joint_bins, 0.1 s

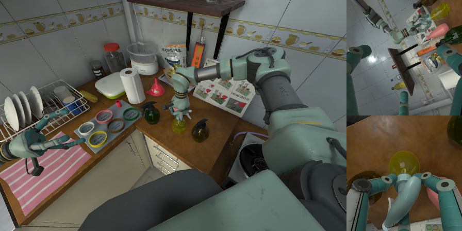R joints 93 40 -114 94 -112 80 -131, 521 -242 128, 0 0 -100, 95 -31 0, 28, tips 0 -22 146, 20 11 146, -19 11 146. L joints 38 60 -46 94 -42 71 68, 470 198 299, 9 -100 0, 0 0 -100, 120, tips 0 68 147, 59 -34 146, -59 -34 146. Torso joints 501. Base. Head -22 49. Camera 98 -29 673, 61 -25 -75, -38 -92 0

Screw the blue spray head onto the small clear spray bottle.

126 129 132 127 126 131 161 24 128 129 128 126 127 127 130 127 127 128 128 128 128 128 128 128 216 128 128 128 128 128 128 128 128 128 128 128 128 128 128 128
